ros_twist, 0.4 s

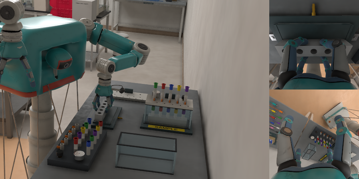R 319 -446 1171, 0 0 -100, -13 99 0, 126, tips 0 -73 123, 72 0 123, 0 72 123, -72 0 123. L 292 111 868, -2 0 -100, 92 -39 -1, 47, tips 0 30 122, 30 0 122, 0 -31 122, -31 0 123. Base. Camera 1132 -1160 1555, -44 83 -36, 87 49 8

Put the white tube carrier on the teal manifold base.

right_twist: {linear: {x: 0.000, y: 0.000, z: 0.000}, angular: {x: 0.00, y: 0.00, z: 0.00}}
right_gripper: {position: 0.126}
right_thumb: {thumb_x: 0.000, thumb_y: 0.000, thumb_z: 0.000}
right_index: {index_x: 0.000, index_y: 0.000, index_z: 0.000}
right_middle: {middle_x: 0.000, middle_y: 0.000, middle_z: 0.000}
right_ring: {ring_x: 0.000, ring_y: 0.000, ring_z: 0.000}
left_twist: {linear: {x: -0.002, y: -0.001, z: -0.017}, angular: {x: 0.00, y: 0.00, z: 0.00}}
left_gripper: {position: 0.032}
left_thumb: {thumb_x: 0.000, thumb_y: 0.000, thumb_z: 0.000}
left_index: {index_x: 0.000, index_y: 0.000, index_z: 0.000}
left_middle: {middle_x: 0.000, middle_y: 0.000, middle_z: 0.000}
left_ring: {ring_x: 0.000, ring_y: 0.000, ring_z: 0.000}
cmd_vel: {linear: {x: 0.000, y: 0.000}, angular: {z: 0.000}}
